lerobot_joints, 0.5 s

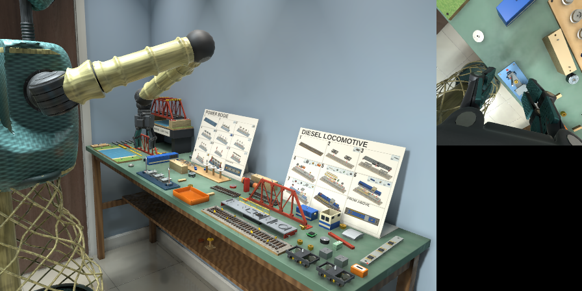R joints 113 24 60 126 97 63 -120, 524 22 143, 0 -1 -100, 57 -82 0, 64. Torso joints 675. Base. Camera -260 -1472 529, 62 75 -22, 77 -64 3
{"j1.pos": 112.8, "j2.pos": 23.9, "j3.pos": 60.4, "j4.pos": 126.2, "j5.pos": 96.6, "j6.pos": 62.6, "j7.pos": -119.6, "grip.pos": 57, "t1.pos": 675.2, "forward.pos": 0.0, "left.pos": 0.0, "turn_left.pos": 0.0}

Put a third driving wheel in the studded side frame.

{"j1.pos": 108.3, "j2.pos": 10.5, "j3.pos": 66.6, "j4.pos": 117.1, "j5.pos": 98.0, "j6.pos": 64.6, "j7.pos": -161.2, "grip.pos": 57, "t1.pos": 675.1, "forward.pos": 0.0, "left.pos": 0.0, "turn_left.pos": 0.0}
